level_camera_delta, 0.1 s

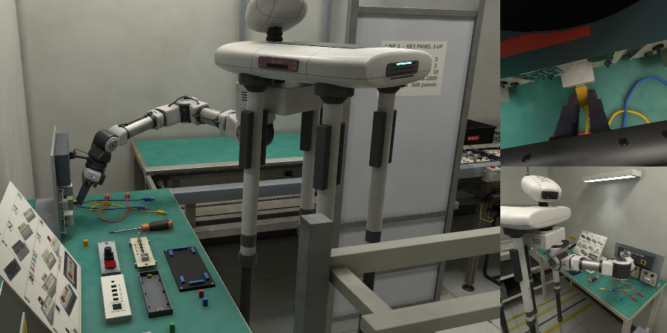R -564 614 1617, -41 90 -15, -33 0 95, 14. Base. Camera 677, 1 28 96, 100 -3 0

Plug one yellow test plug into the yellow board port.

R489500497499500503486 B500500500
